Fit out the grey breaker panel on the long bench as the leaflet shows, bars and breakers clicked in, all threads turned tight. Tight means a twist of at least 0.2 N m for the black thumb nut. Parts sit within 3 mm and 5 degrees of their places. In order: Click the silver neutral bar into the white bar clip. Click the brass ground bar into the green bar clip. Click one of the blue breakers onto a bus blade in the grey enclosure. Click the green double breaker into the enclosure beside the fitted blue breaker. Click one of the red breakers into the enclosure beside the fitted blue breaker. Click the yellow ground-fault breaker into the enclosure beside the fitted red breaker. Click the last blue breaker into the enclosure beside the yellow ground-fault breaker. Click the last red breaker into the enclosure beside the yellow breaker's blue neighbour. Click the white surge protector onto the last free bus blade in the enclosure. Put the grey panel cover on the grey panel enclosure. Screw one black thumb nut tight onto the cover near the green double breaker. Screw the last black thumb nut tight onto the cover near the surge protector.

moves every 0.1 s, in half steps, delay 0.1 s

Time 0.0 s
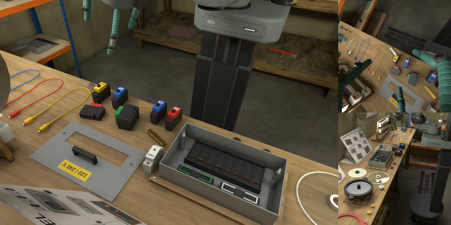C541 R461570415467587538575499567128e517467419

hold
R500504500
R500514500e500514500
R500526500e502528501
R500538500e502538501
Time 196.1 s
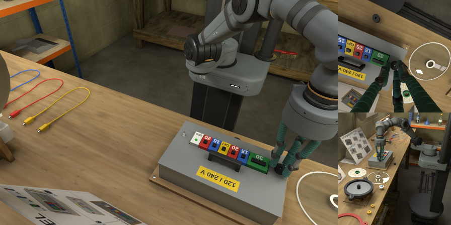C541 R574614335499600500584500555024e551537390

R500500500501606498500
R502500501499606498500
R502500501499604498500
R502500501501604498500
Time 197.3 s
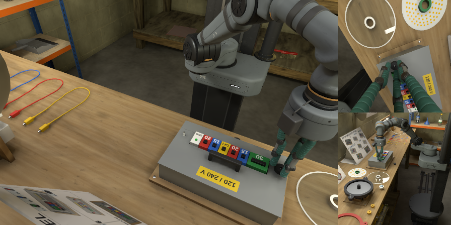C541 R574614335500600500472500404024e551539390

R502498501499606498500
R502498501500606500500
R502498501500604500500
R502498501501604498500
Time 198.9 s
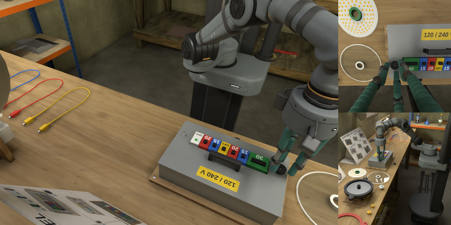C541 R574614335500600500406500465031e550540390

R500500500500392500500
R498500499500392500500
R500500500500392500500
R500500500499392502500
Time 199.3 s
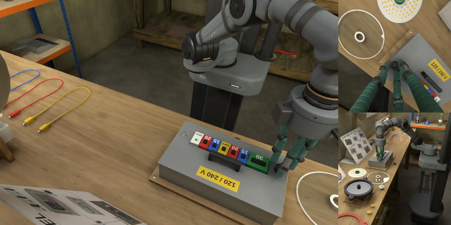C541 R574614335500600500460500409031e550539390

R500500500499392502500
R500500500500392500500
R500500500500394500500
R498500499500394500500
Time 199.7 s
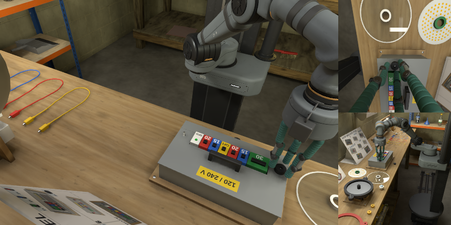C541 R574614335500600500538500407031e551538390

R500500500500392500500
R502500501500392500500e500504500
R500500500500392500500
R498500499500392500500
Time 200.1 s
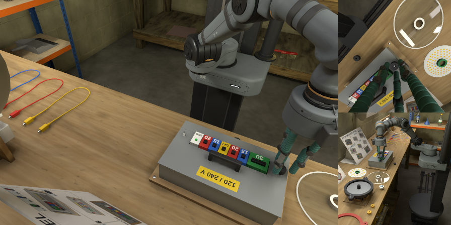C541 R574614335500600500593500463031e551537390

R500500500500392500500
R500502500499392502500
R500500500499392502500
R502500501500392500500
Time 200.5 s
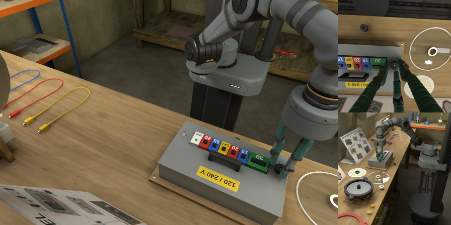C541 R574614335500600500591500541031e551537390

R500500500500398500500
R498500499500422500500
R500502500500450500500
R500502500500476500500
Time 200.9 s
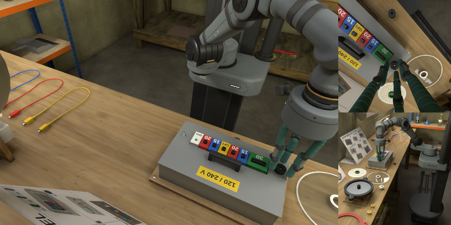C541 R574614335500600500547500588031e551536390

hold
R500500500
R500500500499500502483
hold
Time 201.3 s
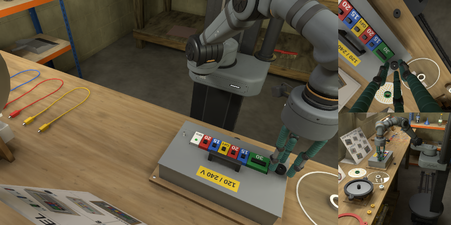C541 R574614335500600500541500591031e551536390

R502500501500500500500
hold
hold
hold
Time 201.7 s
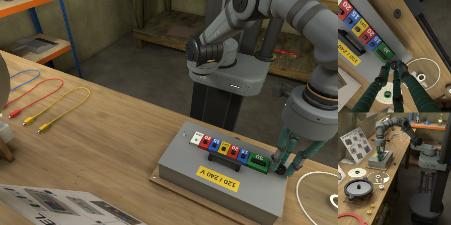C541 R574614335500600500541500591024e552536390

hold
hold
R502500501500508500500
R502500501500546500500
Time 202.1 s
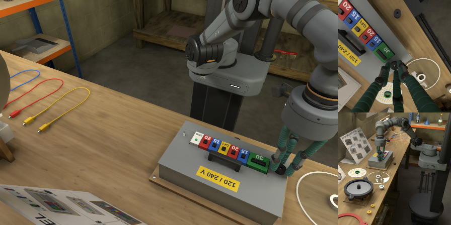C541 R574614335500600500541500591024e552536390

R502500501501586498500e496506499
R502500501501604498500
R502500501501608498500
R502500501501608498500
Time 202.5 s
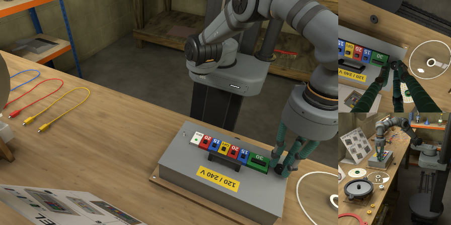C541 R574614335499600500587501550024e551537390

R502500501501608498500
R502500501501610498500
R502500501499610498500e494508500
R502500501499608498500
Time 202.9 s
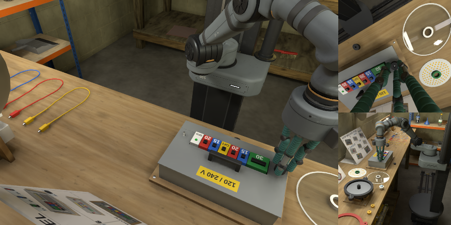C541 R574614335499600500596501471024e552537390

R502500501499608498500
R502500501501608498500
R502498501501608498500
R502498501499610498500
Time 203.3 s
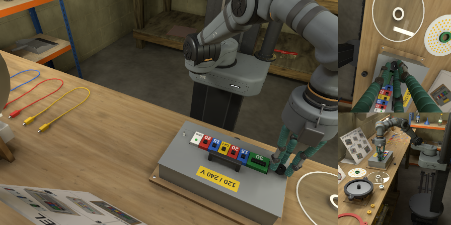C541 R574614335499600500546500411024e551538390

R502498501499610498500
R502498501499608498500
R502498501501608498500
R502498501501610498500e496510499
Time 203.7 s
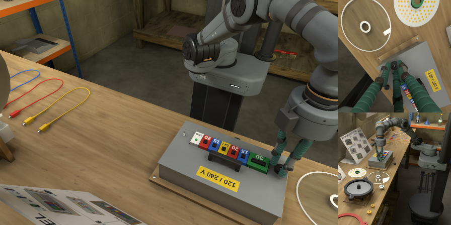C541 R574614335500600500467500405024e551538390

R502498501500604500500
R502498501500566500500
R502498501501528498500
hold
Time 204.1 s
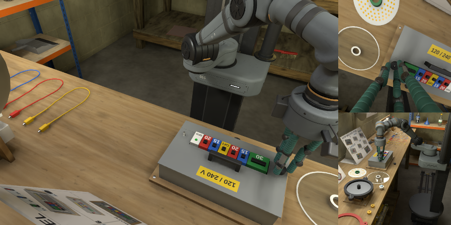C541 R574614335499600500422499438024e551540390

hold
R502498501500502500510
R502496501500500500506
R502492501
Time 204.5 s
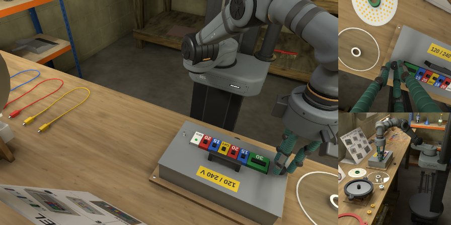C541 R574614335499600500421500439027e551540390

R498488499
hold
hold
hold
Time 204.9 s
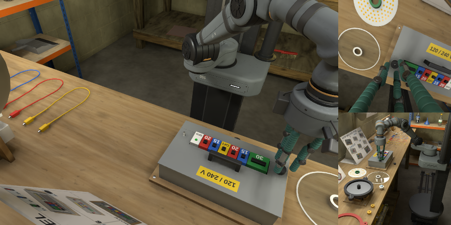C541 R574612335500600500421500439030e551539390

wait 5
R500502500
hold
hold
hold
R498482501
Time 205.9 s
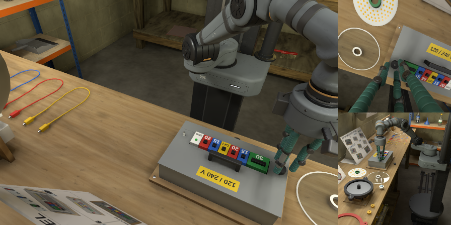C541 R574613335500600500421500439030e551539390

R495466509500498500508
R488466536500486500500
R478480564500474500500
R469492581500468500500
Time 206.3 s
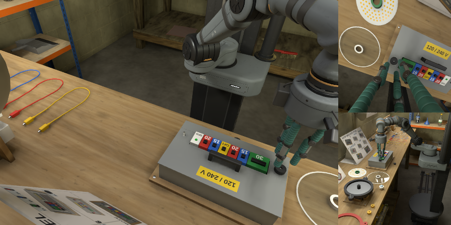C541 R573608338500600500423500436034e549536393

R469504583500466500500
R473510582502466501500
R473510584502468501500
R471512583502468501500
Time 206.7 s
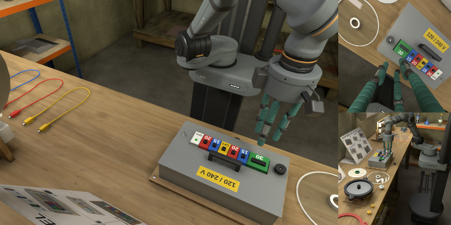C541 R566608355500600499442499419038e541529410

R472520579502468501500
R477540562502468501500
R484560541502468501500
R493560519502468499500
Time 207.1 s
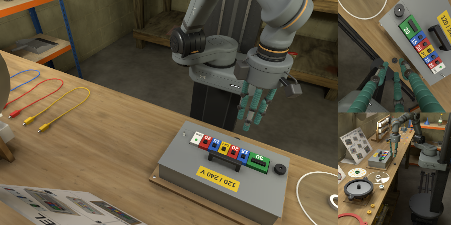C541 R560613372499600499463499407038e534524424

R498546506502470499500
R500524500502482501500
R500508500
hold
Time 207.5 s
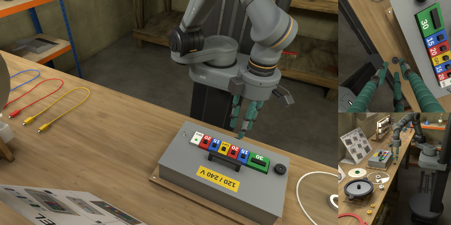C541 R560623375500600500482500402038e534525423

hold
R497516497
R495532495498500499500
R497538497
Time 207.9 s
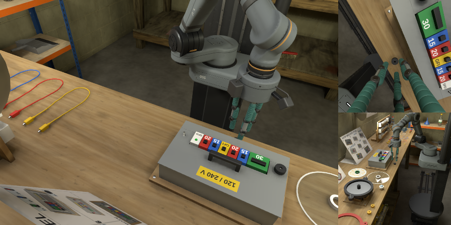C541 R559625374500600500482500402038e535526423

R500536500
R500530500
R500522500
R500514500
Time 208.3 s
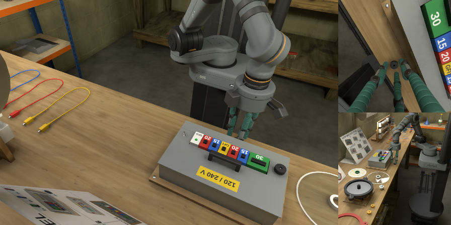C541 R559632374500600500482500402038e536528420

R500508500
R500504500
hold
hold
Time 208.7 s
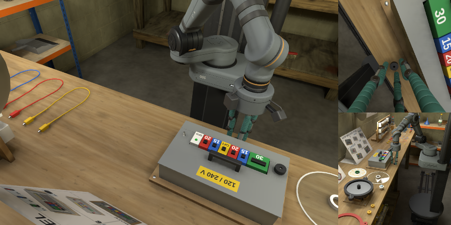C541 R559634374500600500482500402038e536529419

R500500500500500500476
hold
hold
hold
hold
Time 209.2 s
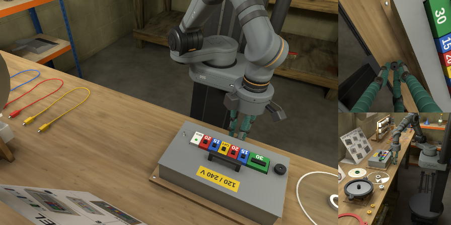C541 R559634374500600500482500402025e536529419

hold
hold
hold
hold
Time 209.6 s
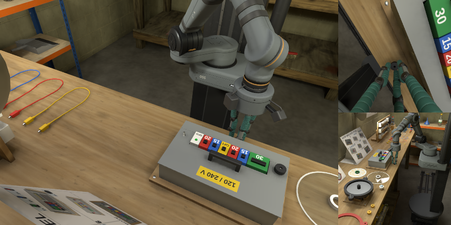C541 R559634374500600500482500402024e536529419

hold
R500476500
R500450500500498500500
R499422502500486500500
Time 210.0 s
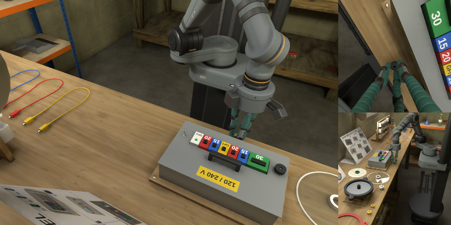C541 R559631374500600499482499402024e536528420

R496406501502474501500
R480404497502468501500
R458416488502468501500
R428448482502468501500
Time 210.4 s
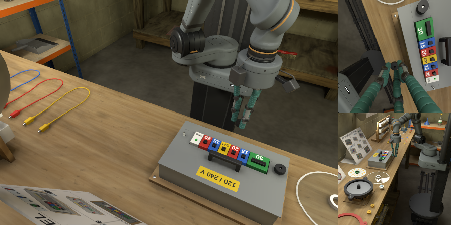C541 R556611373501600499501499400024e532523426

R404478478501466502500
R395496475499466502500
R395500473499468502500
R395502475499468502500
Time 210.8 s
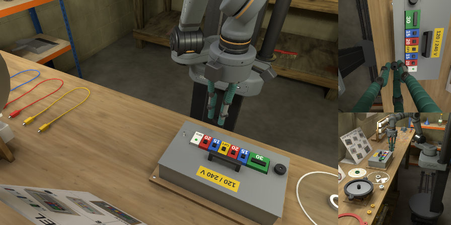C541 R536606368501600500526500403024e525522427

R399504476499468502500
R424512481499466502500
R454518487499464502500
R479514494498450501500
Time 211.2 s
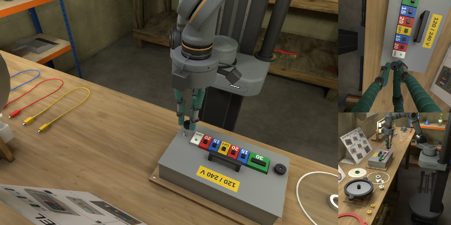C541 R517608364500600501549500413024e519524423

R494506498498436501500
R500500500499428502500
R502498501502426501500e497508497
R502500501502426501500
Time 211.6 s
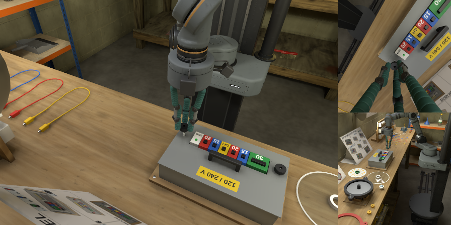C541 R516609363500600500583500445024e518525423

R499500502500432500500
R500500500498458499500
hold
hold
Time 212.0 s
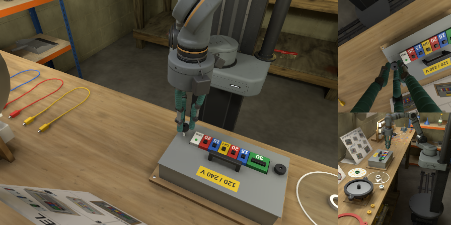C541 R516609364500600499598500481024e517525423

R502504499
R504506499
R502508499
R500508500
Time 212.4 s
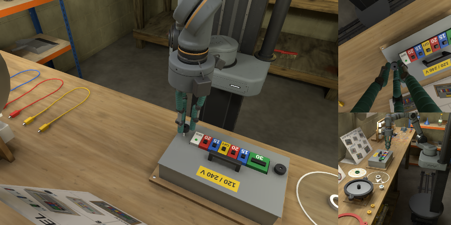C541 R516610363500600499598500481024e517526423

R500508500
R500508500
R500510500500498500500
R500512500
